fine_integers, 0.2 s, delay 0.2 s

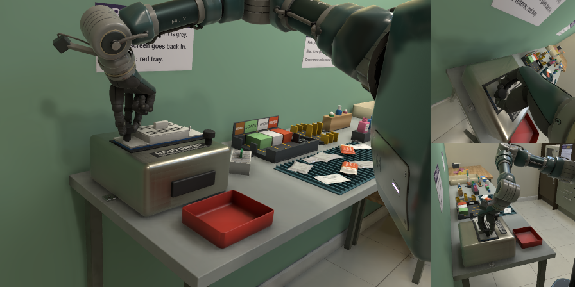R 541 -322 158, -1 -1 -100, -5 -100 1, 20, tips 16 27 124, 24 61 126, 6 62 126, -10 43 55, -22 42 51. Base. Camera 221 382 372, 17 -94 -30, -98 -20 8
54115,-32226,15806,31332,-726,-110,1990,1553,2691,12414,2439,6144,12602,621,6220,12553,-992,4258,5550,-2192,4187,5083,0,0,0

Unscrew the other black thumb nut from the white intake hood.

54172,-32066,16073,27937,14330,-139,476,1608,4602,11875,2195,5004,12241,583,5272,12146,-1023,4244,5552,-2153,4188,5073,-14,12,-4
